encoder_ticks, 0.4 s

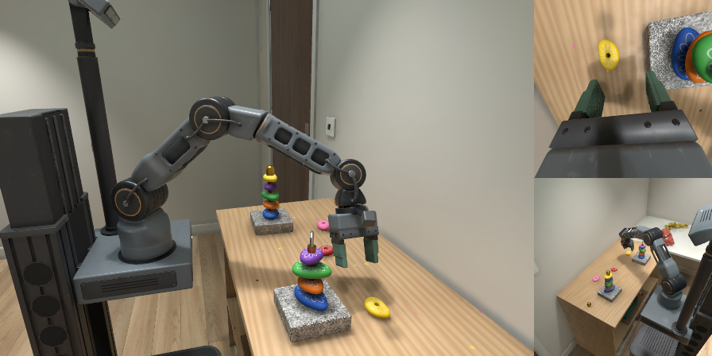R joints 26 41 78 -24 55 -106, 548 -309 909, -1 -36 -93, -100 -4 2, 65. Torso joints 435. Base. Camera 214 -891 1294, 21 93 -29, 97 -23 -2
2346,2513,2931,1776,2668,841,65,435,0,0,2048

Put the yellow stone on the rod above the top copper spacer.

2368,2631,2812,1774,2641,813,65,436,0,0,2048
